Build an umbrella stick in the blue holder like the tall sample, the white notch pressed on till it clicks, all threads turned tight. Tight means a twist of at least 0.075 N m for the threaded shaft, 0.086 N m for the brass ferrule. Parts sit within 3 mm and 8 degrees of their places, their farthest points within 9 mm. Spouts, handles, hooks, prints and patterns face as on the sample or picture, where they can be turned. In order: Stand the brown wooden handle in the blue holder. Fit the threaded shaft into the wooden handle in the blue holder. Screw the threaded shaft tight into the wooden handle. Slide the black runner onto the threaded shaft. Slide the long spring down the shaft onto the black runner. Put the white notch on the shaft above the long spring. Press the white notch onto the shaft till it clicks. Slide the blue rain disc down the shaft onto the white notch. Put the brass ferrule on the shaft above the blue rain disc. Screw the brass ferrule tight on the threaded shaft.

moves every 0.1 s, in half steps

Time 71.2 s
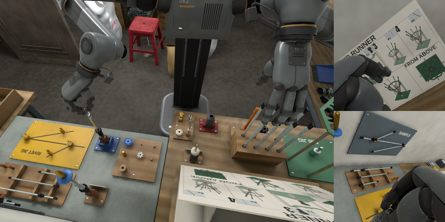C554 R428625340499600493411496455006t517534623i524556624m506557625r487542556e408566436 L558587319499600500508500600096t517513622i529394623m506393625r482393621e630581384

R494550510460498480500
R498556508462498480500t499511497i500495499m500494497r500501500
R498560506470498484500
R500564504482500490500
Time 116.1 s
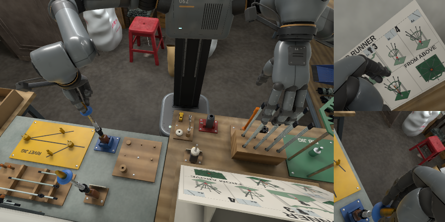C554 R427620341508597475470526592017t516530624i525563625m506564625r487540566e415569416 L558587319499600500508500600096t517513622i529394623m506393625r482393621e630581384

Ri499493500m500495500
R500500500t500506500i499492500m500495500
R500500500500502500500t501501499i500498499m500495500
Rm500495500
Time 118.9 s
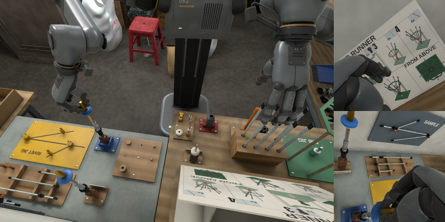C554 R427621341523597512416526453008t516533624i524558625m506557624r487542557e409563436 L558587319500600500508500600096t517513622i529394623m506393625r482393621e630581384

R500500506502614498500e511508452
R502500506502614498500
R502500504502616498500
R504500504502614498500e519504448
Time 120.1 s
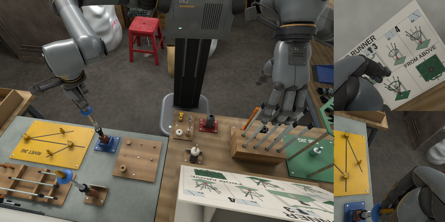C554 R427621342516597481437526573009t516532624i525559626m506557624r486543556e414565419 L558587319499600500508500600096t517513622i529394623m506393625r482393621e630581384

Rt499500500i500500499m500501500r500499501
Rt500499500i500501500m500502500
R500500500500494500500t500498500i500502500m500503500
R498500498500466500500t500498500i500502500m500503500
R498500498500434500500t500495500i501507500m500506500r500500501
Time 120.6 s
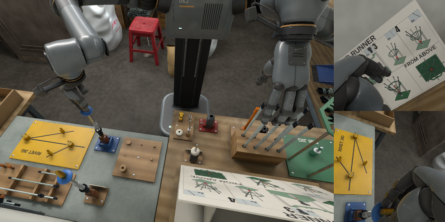C554 R427621341520597484425526561014t516530624i525561625m506560624r487542557e414565420 L558587319499600500508500600096t517513622i529394623m506393625r482393621e630581384

R498498498498408500500t501496499i501507499m500506500r500499505
R498498496498392502500i500505499r500498506
R498498496498386502500t501500499r500498506e485488548
R500498496500384502500i500499500r500499505
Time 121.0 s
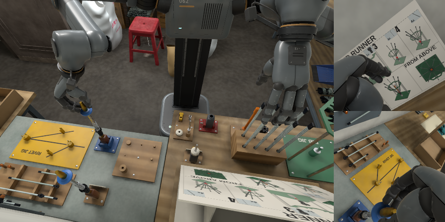C554 R427621341525597504404526486023t517527623i525567624m506566624r487540564e410564429 L558587319499600500508500600096t517513622i529394623m506393625r482393621e630581384

R502498496500384502500i500499500
R502498496498386500500
R502498498498386500500
R504498498498386500500r500500501
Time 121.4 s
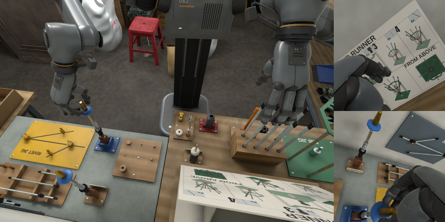C554 R427620341513597522449526418022t517527623i525566624m506566624r487540566e408562438 L558587319499600500508500600096t517513622i529394623m506393625r482393621e630581384

R504500498500386500500
R504500498500386500500
R504500498498386500500e502496492
R504500500498384500500
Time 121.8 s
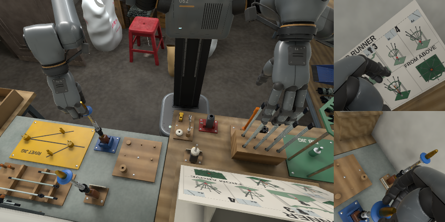C554 R427621341491597525531526408022t517527623i525566624m506566624r487540567e408562439 L558587319499600500508500600096t517513622i529394623m506393625r482393621e630581384

R504498502498386502500
R504500504500386502500
R504500502500384502500
R502500502500384502500e513514448
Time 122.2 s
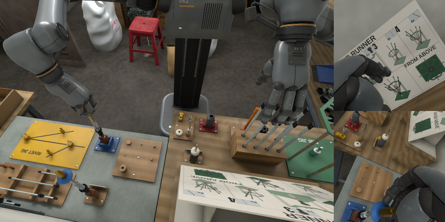C554 R428620341476597509590526465022t517527623i525566624m506566624r487540567e410565431 L558587319500600500508500600096t517513622i529394623m506393625r482393621e630581384

R500500504500384502500
R500500506500384502500
R500500506500386502500
R498500506500386504500e516510460
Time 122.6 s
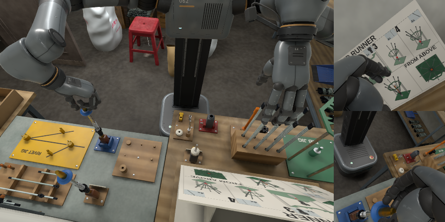C554 R428620341478597487584526547022t517527623i525566624m506566624r487540567e413568420 L558587319500600500508500600096t517513622i529394623m506393625r482393621e630581384

R496500504500384504500
R496500504500384504500e512504474
R494502504500384504500
R494500502500388504500
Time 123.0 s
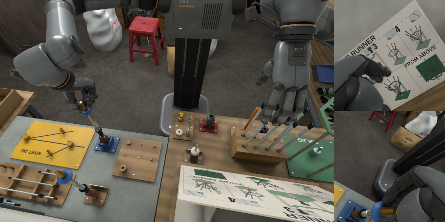C554 R427621341495597474518526595022t517527623i525566624m506566624r487540567e415569415 L558587319499600500508500600096t517513622i529394623m506393625r482393621e630581384

R496500502500400502500e500496500
R496500500500418502500
R498498500500452502500
R500500500500484500500
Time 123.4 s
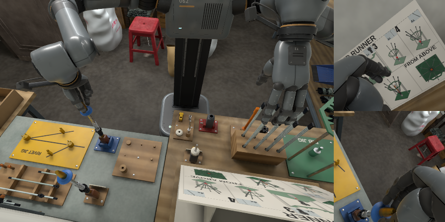C554 R427620342508597476470526592022t517527623i525566624m506566624r487540567e415569416 L558587319499600500508500600096t517513622i529394623m506393625r482393621e630581384

hold
R500500500
Rt500502500i500498500m500498500
R500500500t500504500i500496500m500495500
R498502500i500496500
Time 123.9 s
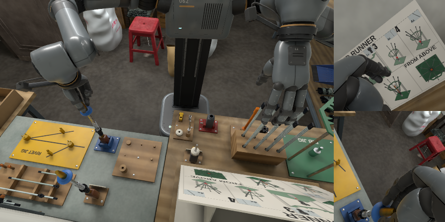C554 R427621341508597475470526592017t517530623i525564625m506563624r487540567e415569416 L558587319499600500508500600096t517513622i529394623m506393625r482393621e630581384

Rt500503500i500495500m500495500
Rt500503500i500495500m500495500
R500500500500502500500t500503500i500495500m500495500
Rt500499500i500495500m500495500
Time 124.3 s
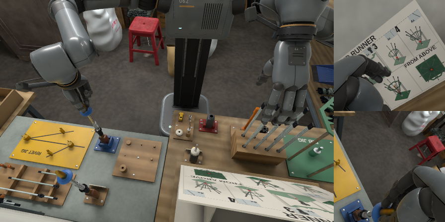C554 R427621341508597475471526592011t517531624i525559625m506558625r487540567e415569416 L558587319499600500508500600096t517513622i529394623m506393625r482393621e630581384

Rt500503499i500499499m500499499
R502500500500506500500t501508497i500498498m500498498r500501498
R502500500500534500500t501515496i500497498m500497497r500500497
R502500500500566500500i500495499m500496498
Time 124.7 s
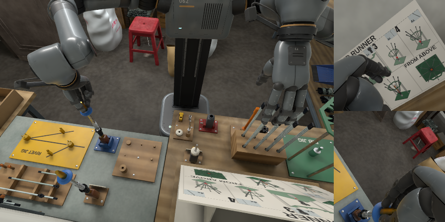C554 R427621341503597474488526596009t517533623i525559624m506558624r487540565e415569416 L558587319499600500508500600096t517513622i529394623m506393625r482393621e630581384

R504500500500590500500t501511497i500494499m500495498r500500497
R504500500500606498500m500494497r500500497e500494500
R504500498500614498500r500500497
R502500496500616498500t502510497r500500497
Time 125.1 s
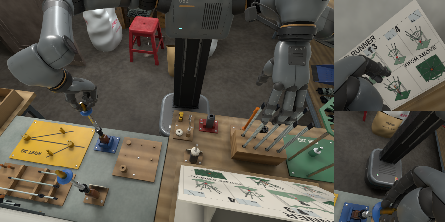C554 R427621341483597480561526575009t516533623i525559625m506558624r487540561e415569416 L558587319499600500508500600096t517513622i529394623m506393625r482393621e630581384

R502498496500614498500
R502498496500614500500m500494498r500501497
R500498496500616500500e483482546
R500498498500616498500
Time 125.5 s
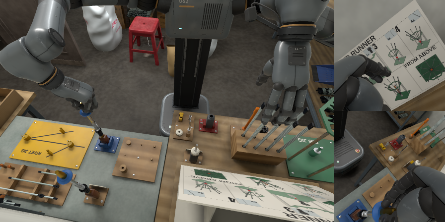C554 R427621341473596501596527501008t517533623i525559625m506558624r487541558e412567423 L558587319499600500508500600096t517513622i529394623m506393625r482393621e630581384

R498498498498616498500m500495498r500501498
R496500496498614500500
R496498496500614500500
R496498498500614498500
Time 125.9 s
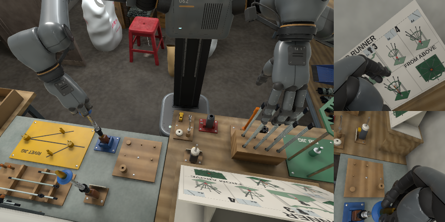C554 R427621341483596521562527426008t517533623i525559625m506558624r487542556e409564434 L558587319499600500508500600096t517513622i529394623m506393625r482393621e630581384

R496500500498614498500
R498500502500614500500
R498500502500616500500
R496500500500616500500e502492502
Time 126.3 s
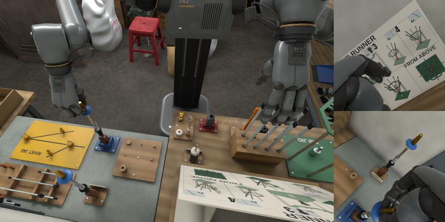C554 R427621341504597526483526405008t517533623i525559625m506558624r487542556e408562440 L558587319500600500508500600096t517513622i529394623m506393625r482393621e630581384

R496500502500614498500
R498500502500616498500
R498500504500616498500
R498500504500614498500
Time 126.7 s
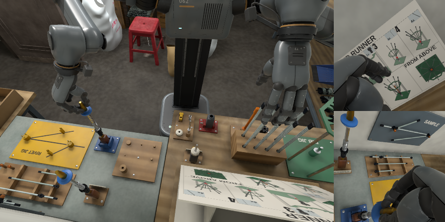C554 R426621341522597512416525452008t517533623i525559625m506558624r487542556e409562436 L558587319500600500508500600096t517513622i529394623m506393625r482393621e630581384

R500500504502616498500
R502500504502616498500
R502500504502616498500e517506446
R502500506502614498500
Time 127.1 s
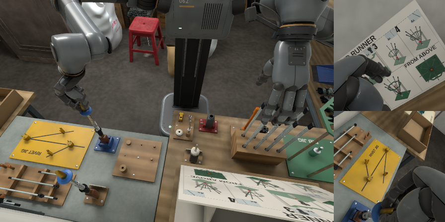C554 R426621341524597490410526534008t517533623i525559625m506558624r487542556e411565426 L558587319500600500508500600096t517513622i529394623m506393625r482393621e630581384

R504500504502600498500
R506500502502582498500
R504500502502548498500
hold
